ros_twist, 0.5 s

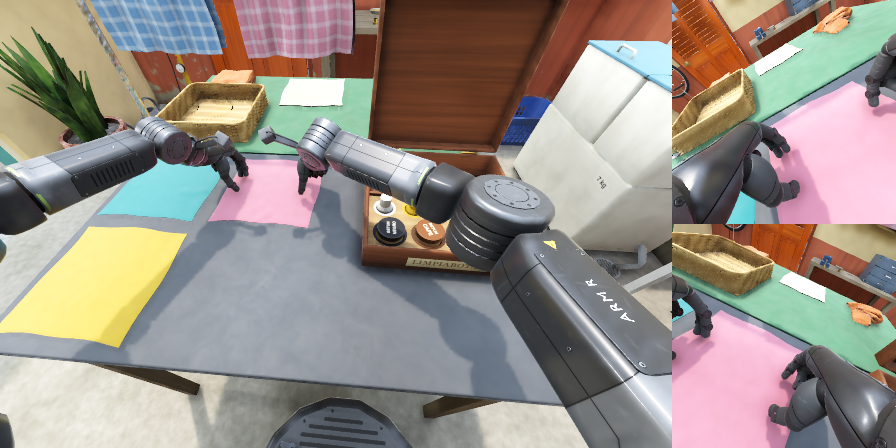R 657 145 832, -1 28 -96, 100 1 -1, 26, tips 15 19 124, 15 75 125, 7 44 74, -10 40 66, -21 39 59. L 660 321 827, 4 -19 -98, -100 0 -4, 42, tips 15 -18 125, 24 -75 125, 6 -75 125, -10 -40 66, -21 -39 60. Base. Head 5 42. Camera 144 10 1283, 64 6 -77, 9 -100 -1

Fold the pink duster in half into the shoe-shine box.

right_twist: {linear: {x: -0.001, y: 0.000, z: -0.019}, angular: {x: 0.00, y: 0.00, z: 0.00}}
right_gripper: {position: 0.026}
right_thumb: {thumb_x: 0.000, thumb_y: 0.000, thumb_z: 0.000}
right_index: {index_x: 0.000, index_y: -0.002, index_z: 0.000}
right_middle: {middle_x: 0.000, middle_y: 0.000, middle_z: 0.000}
right_ring: {ring_x: 0.000, ring_y: 0.000, ring_z: 0.000}
right_little: {little_x: 0.000, little_y: 0.000, little_z: 0.000}
left_twist: {linear: {x: -0.002, y: -0.001, z: -0.016}, angular: {x: 0.00, y: 0.00, z: 0.00}}
left_gripper: {position: 0.042}
left_thumb: {thumb_x: 0.000, thumb_y: 0.000, thumb_z: 0.000}
left_index: {index_x: 0.000, index_y: 0.002, index_z: 0.000}
left_middle: {middle_x: 0.000, middle_y: 0.000, middle_z: 0.000}
left_ring: {ring_x: 0.000, ring_y: 0.000, ring_z: 0.000}
left_little: {little_x: 0.000, little_y: 0.000, little_z: 0.000}
cmd_vel: {linear: {x: 0.000, y: 0.000}, angular: {z: 0.000}}
head: {pan: 0.00, tilt: 0.00}
